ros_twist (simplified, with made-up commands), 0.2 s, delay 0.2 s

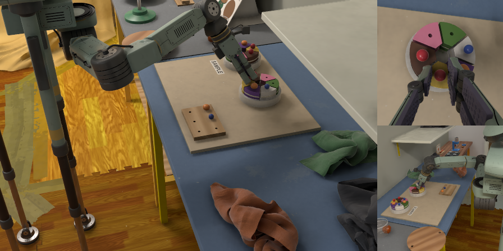R 728 -223 91, 48 -24 -84, -5 -97 25, 24. Base. Camera 229 -1541 911, 18 79 -59, 97 -24 -3

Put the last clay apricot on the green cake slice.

twist: {linear: {x: 0.000, y: 0.000, z: 0.060}, angular: {x: 0.00, y: 0.00, z: 0.00}}
gripper: {position: 0.024}
cmd_vel: {linear: {x: 0.000, y: 0.000}, angular: {z: 0.00}}
